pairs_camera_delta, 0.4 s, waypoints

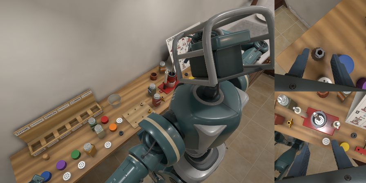R 314 -210 994, -20 58 79, 31 -73 61, 45. L -502 463 737, -51 43 74, 29 -73 62, 45. Base. Camera 905, -4 -65 -76

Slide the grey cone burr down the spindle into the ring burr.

R: position x=+0 y=+0 z=+0 | L: position x=-10 y=+15 z=+22 rotation rx=+0.0 ry=+1.5 rz=+1.6 | base forward=+0 left=+0 turn_left=+0.0
